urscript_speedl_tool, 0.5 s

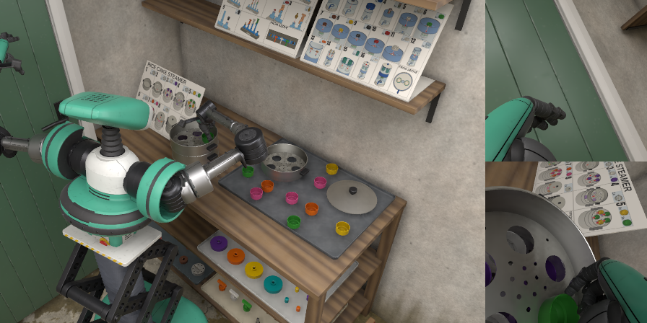R -145 1086 1519, 21 97 7, -37 1 93, 37, tips 15 11 124, 15 82 126, 7 43 72, -10 41 63, -22 40 58. L -771 670 1412, 9 62 78, 20 75 -63, 96, tips 15 12 123, 21 -106 124, 4 -106 125, -13 -107 122, -28 -104 102. Base. Camera 2052, 0 63 78, 100 0 0

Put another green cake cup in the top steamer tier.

speedl(in_tool([-0.107, -0.041, -0.094, 0.04, 0.09, 0.19]), a=5) # right
rq_move(147) # right
set_thumb([0.000, -0.004, 0.000]) # right
set_index([0.000, 0.006, 0.000]) # right
set_middle([0.000, 0.000, 0.000]) # right
set_ring([0.000, 0.000, 0.000]) # right
set_little([0.001, 0.000, 0.003]) # right
speedl(in_tool([0.000, 0.000, 0.000, 0.00, 0.00, 0.00]), a=5) # left
rq_move(0) # left
set_thumb([0.000, 0.000, 0.000]) # left
set_index([0.000, 0.000, 0.000]) # left
set_middle([0.000, 0.000, 0.000]) # left
set_ring([0.000, 0.000, 0.000]) # left
set_little([0.000, 0.000, 0.000]) # left
set_base([0.000, 0.000, 0.000])
